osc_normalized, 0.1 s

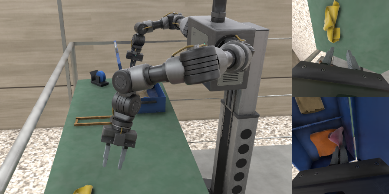R 366 -636 126, 24 -2 -97, 97 -4 24, 3. L 580 474 184, 28 26 -93, -96 11 -26, 40. Base. Camera 615 1271 786, -16 -90 -41, -98 18 0

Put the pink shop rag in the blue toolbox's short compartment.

[-0.035, 0.002, -0.020, 0.000, 0.000, 0.000, 1.00, 0.000, 0.000, 0.000, 0.000, 0.000, 0.000, 0.28, 0.000, 0.000, 0.000]
